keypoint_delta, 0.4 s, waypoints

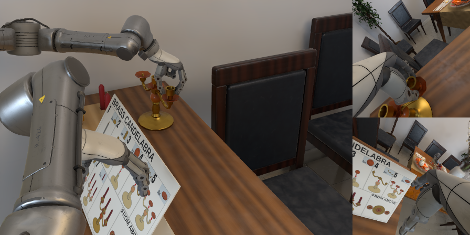R -117 517 573, 1 100 0, 97 -1 25, 104, tips 9 -10 133, 25 112 135, 7 113 135, -11 113 131. L -7 627 1174, -1 100 -1, -96 -1 -28, 31, tips 15 -27 134, 26 -74 135, 7 -74 135, -11 -46 60. Base. Camera 806, 1 53 85, 100 -2 0

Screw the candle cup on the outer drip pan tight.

R501500500 L501501501527500464475499537t500500500i500499500m500499500r500503507 B500500500
